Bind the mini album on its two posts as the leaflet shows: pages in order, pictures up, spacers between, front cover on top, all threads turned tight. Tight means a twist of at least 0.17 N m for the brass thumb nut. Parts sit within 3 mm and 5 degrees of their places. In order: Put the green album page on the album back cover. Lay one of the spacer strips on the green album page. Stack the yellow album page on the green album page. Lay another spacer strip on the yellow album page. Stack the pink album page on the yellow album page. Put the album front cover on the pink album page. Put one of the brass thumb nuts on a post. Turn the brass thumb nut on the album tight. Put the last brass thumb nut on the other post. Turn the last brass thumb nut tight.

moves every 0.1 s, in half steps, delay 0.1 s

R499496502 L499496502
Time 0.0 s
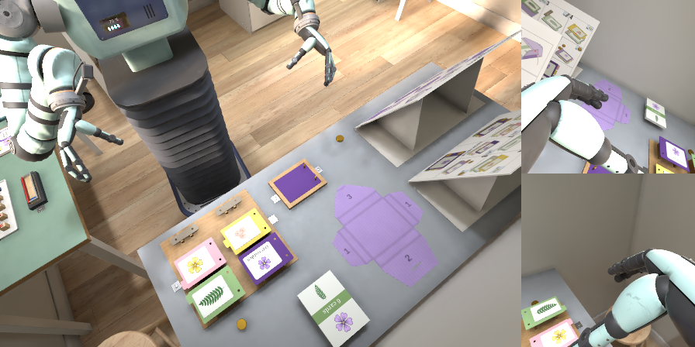C560 R409621329559573467461490409081t513490603i518589604m503590605e339644359 L519630392457539419410478537081t513510603i518411604m503411605e497643499

L497496500501500498500
R496498502 L495494496501502496500
R496498502 L493490492502504491500
L493488487503506487500
L491484483503508482500
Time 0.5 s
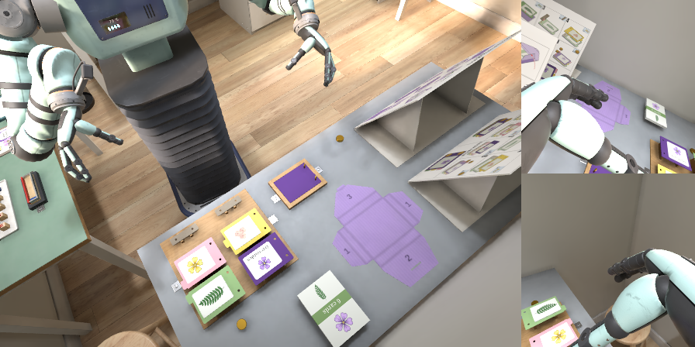C560 R408621329559573467461490409081t513490603i518589604m503590605e339643359 L518629390457542420410482539081t513510603i518411604m503411605e498643498

L488482476506510476500
L486478469508514473500
L483476467508516471500
L483474467507514468500
L483474467507514468500
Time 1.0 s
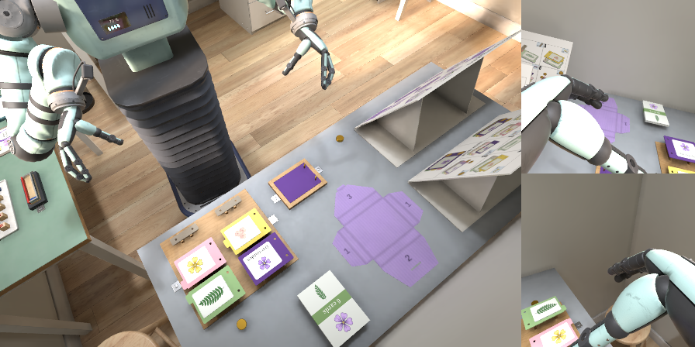C560 R409621329559573467461490409081t513490603i518589604m503590605e339643359 L516625382460557428413500549081t513510603i518411604m503411605e507639491

L483476467509514469500
L484476465509516469500
L484476465509516469500
L483476467509514469500
L483476467507514468500
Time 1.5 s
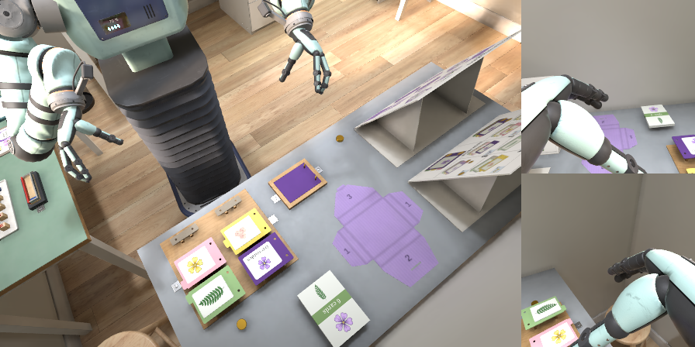C560 R408621329559573467461490409081t513490603i518589604m503590605e339643358 L512620373471574439423520561081t513510603i518411604m503411605e517631479

L483476467507516468500e522476449
L481476465509516469500e519476446
L481476465509516469500
L481476465509516469500
L483476467508514471500
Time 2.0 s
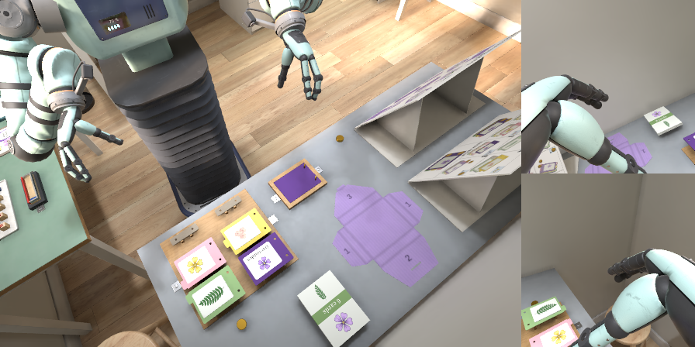C560 R408621329559573467461490409081t513490603i518589604m503590605e339643359 L508615363487585449442535574081t513510603i518411604m503411605e524623465

L482476468506514469500
L480478467507516468500
L483480469508514471500
L485482473507512475500
L488484480505510481500
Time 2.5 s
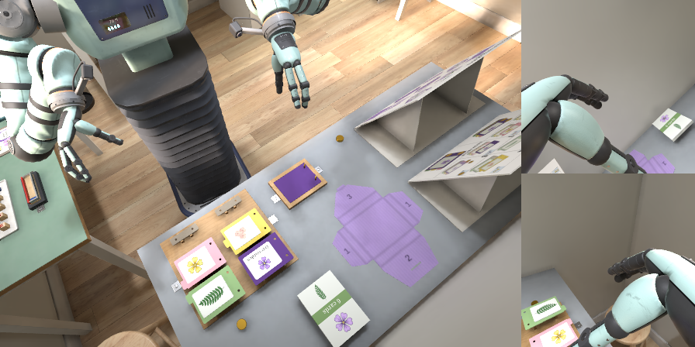C560 R408621329559573467461490409081t513490603i518589604m503590605e339643359 L505610354506590457464543583081t513510603i518411604m503411605e526616451

L490488487503506487500
L493490492502504491500
L496492495502504494500
L497494498
hold
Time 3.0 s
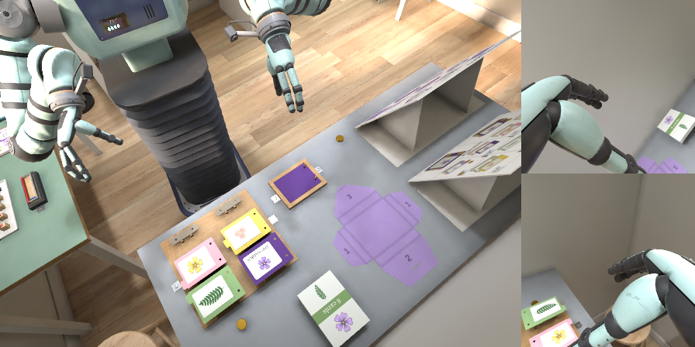C560 R408621329559573467461490409081t513490603i518589604m503590605e339643359 L504608350513590459473543586081t513510603i518411604m503411605e526613445

hold
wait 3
L498494503
L496494505
hold
hold
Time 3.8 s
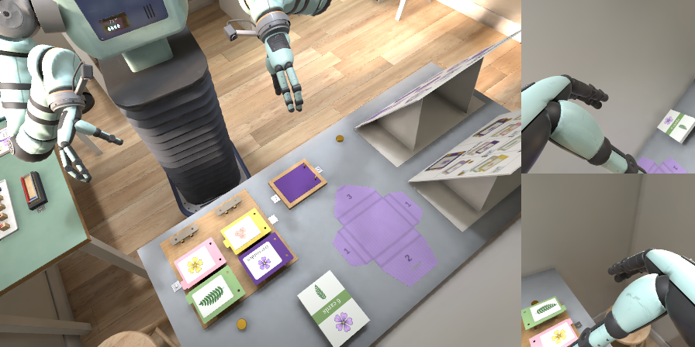C560 R408621329559573467461491409081t513490603i518589604m503590605e339643359 L503608351513590459473543586081t513510603i518411604m503411605e526613445

hold
B502503501
B508510504
B516520509
L511502499 B523530513
B529538516
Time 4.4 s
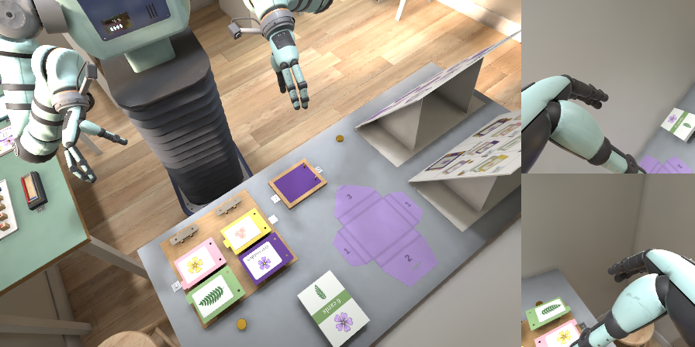C560 R413621328560573468462491408081t513490603i518589604m503590605e346643357 L508607351514590459472543586081t513510603i518411604m503411605e532613445

B533545519
B536549521
B538550521
B537549521
B535546520
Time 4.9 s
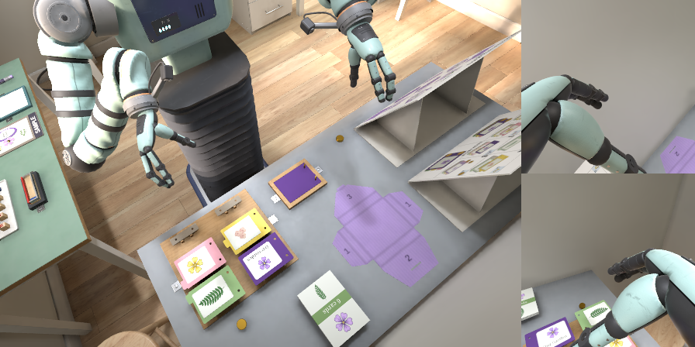C560 R454621324562573472469491406081t513490603i518589604m503590605e382643348 L547608354516590460465543583081t513510603i518411604m503411605e561613450

B531541518
B525534515
B519525511
B512515506
hold
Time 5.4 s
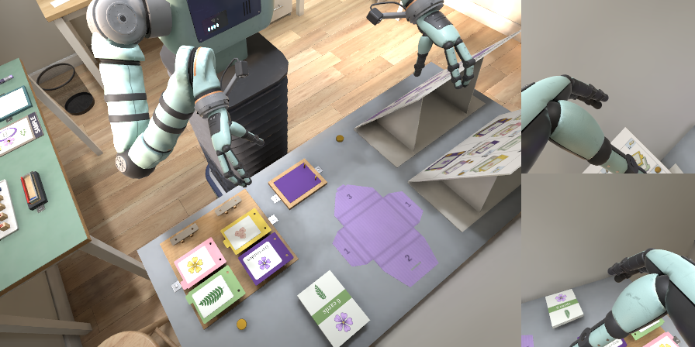C560 R488621324563574476475490404081t513490603i518589604m503590605e413643343 L579608359518590461460543581081t513510603i518411604m503411605e586613456

hold
hold
hold
L507502502500500500500
hold
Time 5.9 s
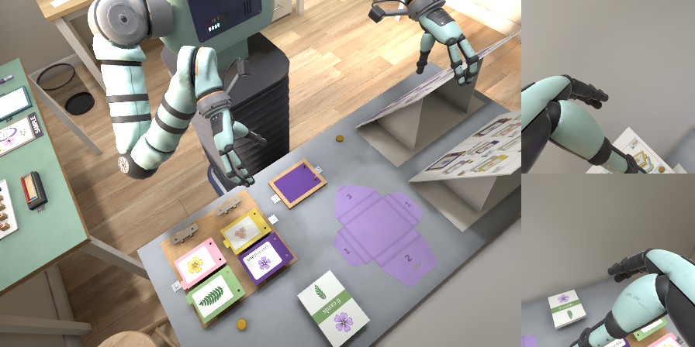C560 R488621324564573476475491404081t513490603i518589604m503590605e416643342 L578607359519590461460543581081t513510603i518411604m503411605e588613456

L501498501
hold
hold
hold
Ri500501500
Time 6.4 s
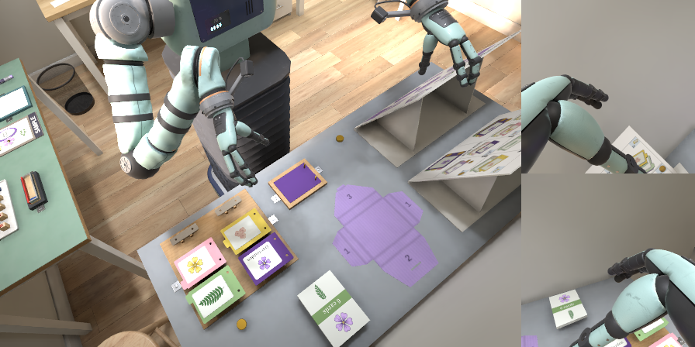C560 R489621324564573476475491404081t513490603i518589604m503590605e416643342 L579608359519590461460543581081t513510603i518411604m503411605e588613456

Rt500496499i500505498m500502499
Rt499489494i500512493m500509495
Rt500483490i500517490m500515491
Rt500483488i500516489m500515490
Rt500488490i500513490m500511491
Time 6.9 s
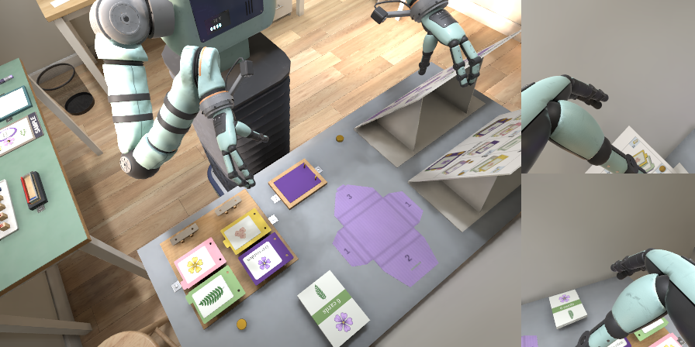C560 R489621324564573476475491404081t512480599i518598600m503597601e416643342 L579608359519590461460543581081t513510603i518411604m503411605e587613456

Rt500494494i500510491m500508493
Ri500507493
Rt501499499i500505494
Ri500504495
Ri500503496
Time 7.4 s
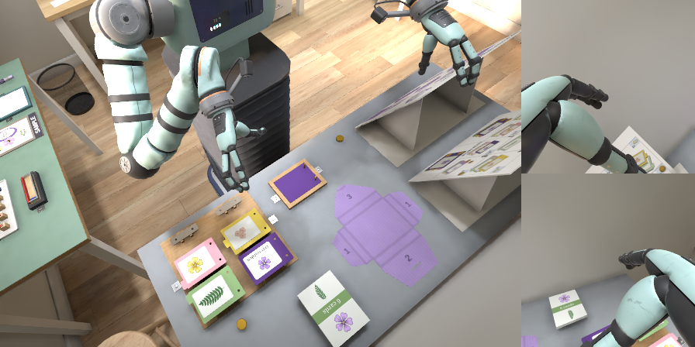C560 R489621324564573476475491404081t513469589i517610592m503610591e416643342 L579608359519590461460543581081t513510603i518411604m503411605e588613456

R496494496496504498500i501502497
R492486483490510496500i501502497e496498498
R487476469482516490500i501502497e489494494
R481462454472522485500i500502496e482492492
R476448446464528479500e478488491
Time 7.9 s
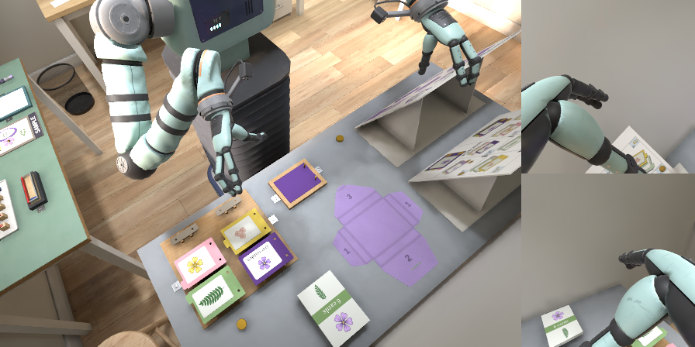C560 R487617318565567463465483408081t513469589i518610592m503610591e414643342 L579608359519590461460543581081t513510603i518411604m503411605e588613456

R473432446454528475500e472486491
R470418451441524470500i500499500e466484491
R473404463430518467500i500499501e461480488
R479394481422508467500
R491392505416494470500
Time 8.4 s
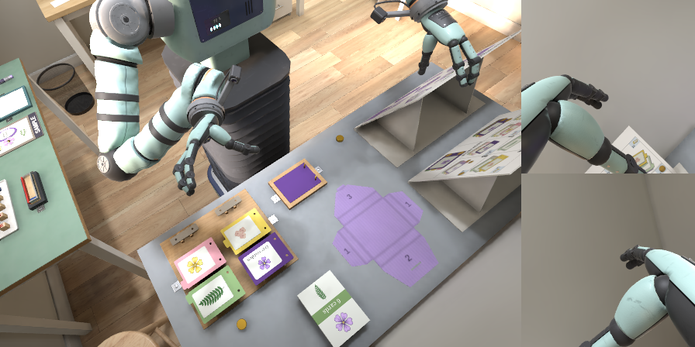C560 R480595303565519427440454435081t513469589i518611590m503610591e406638338 L579608359519590461460543581081t513510603i518411604m503411605e588613456

R509402533413476478500e451466489
R528424559414460491500e451464492
R548458579419444508500e448458492
R560504586430432528500e445452492
R566554584446428548500e444448493
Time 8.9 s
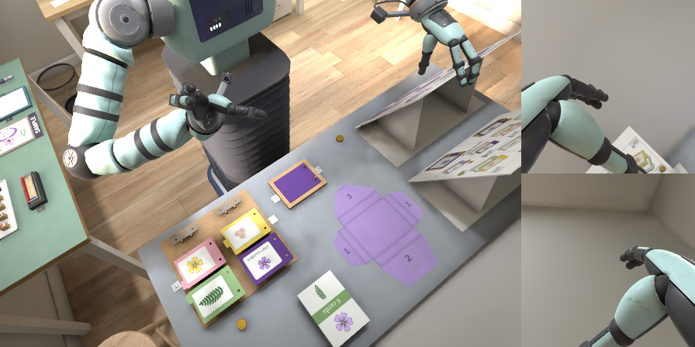C560 R488574318586466462452420463081t513469589i518610590m503610591e393629335 L579608359519590461460543581081t513510603i518411604m503411605e587613456

R562600568464432570500e449446496
R546640545481442587500e449442499
R518670513496458598500e450438500
R488684481509478605500e456438500
R456684454514500605500e460438502
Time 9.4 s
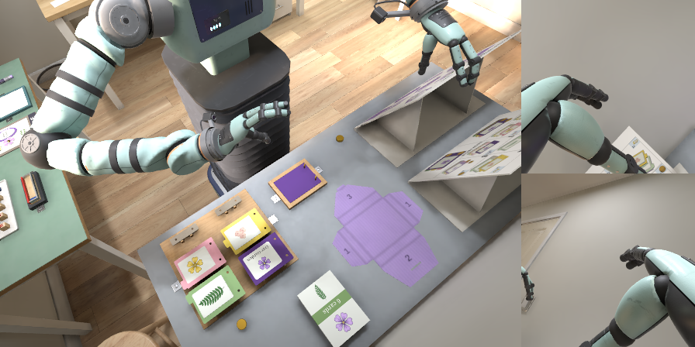C560 R500611331594532515535410475081t513469589i518610590m503610591e380616335 L579608359519590461460543581081t513510603i518411604m503411605e587613456

R425668430516520598500e466440505
R402644414515536591500e470444506
R386616407511546578500e476450506
R381588406504552565500e477456508
R382560414497552555500e484462507
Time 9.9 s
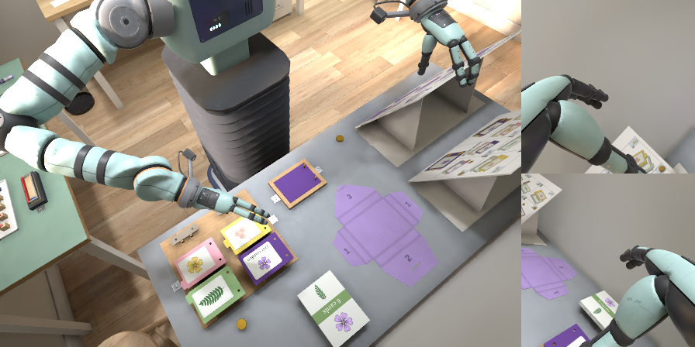C560 R474654309543590505578466447081t513469589i518610590m503610591e371601337 L579608359519590461460543581081t513510603i518411604m503411605e587613456

R392538424495550544500e487470507
R408520438492542532500e491478505
R429508454491532522500e491482505
R451502472493522515500e499492501
R476498487496512510500e501498499
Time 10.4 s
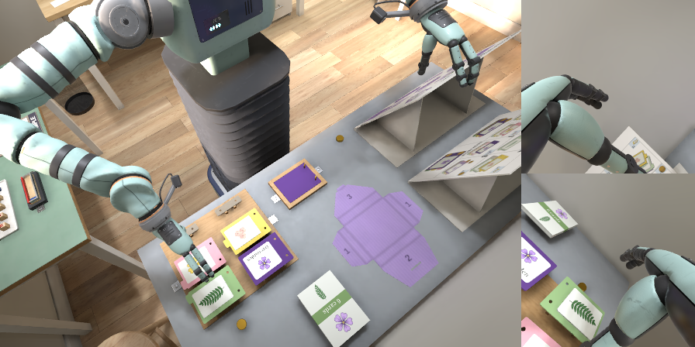C560 R448663290512599489559485421081t513469589i518610590m503610591e367593339 L579608359519590461460543581081t513510603i518411604m503411605e587613456

hold
R500496503
hold
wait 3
R500496503
R501494504
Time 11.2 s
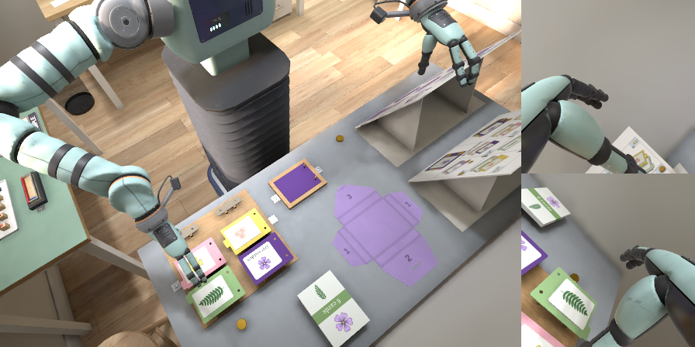C560 R446663289508599488557485419081t513469589i518610590m503610591e367592339 L579608359519590461460543581081t513510603i518411604m503411605e588613456

hold
hold
R506508492t500501501i500497502m500499501
R513522482504500502500t500506506i500491507m500494506
R522536471506500503500t500511509i500486510m500488509
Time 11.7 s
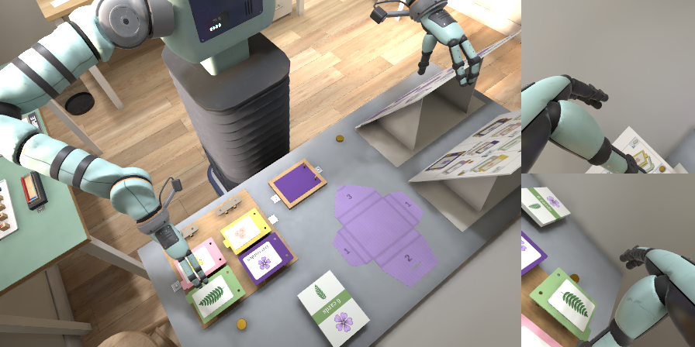C560 R447664287508599488557486419081t513469590i518609591m503610591e367593338 L579608359519590461460543581081t513510603i518411604m503411605e588613456

R529548461507500504500t500511508i500487509m500488509
R531556457507500504500t500508505i500493504m500494504
R529556458506500506500t500505502i500496502m500495503
R523546467504500504500t500504502m500496502
R518534478503500503500t499500500i500497501m500498501
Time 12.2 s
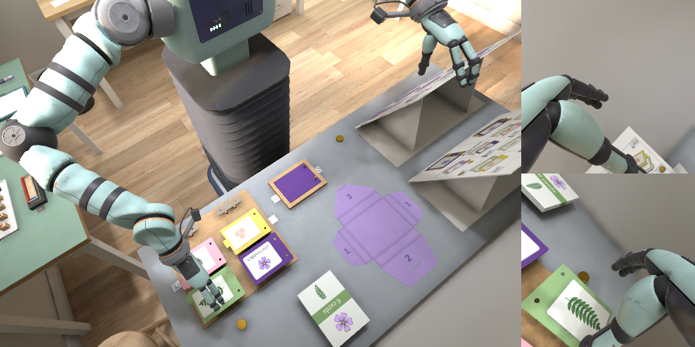C560 R455679277504600496558494418081t513481599i518595600m503598601e379605332 L579608359519590461460543581081t513510603i518411604m503411605e588613456

R507516490t500506502i500489504m500494502
R501502499t500497499i500500501m500499501
Rt500503501i500500501m500498501
Rt500514504i500494502m500495501
R501500501t500501501i500502499m500501500
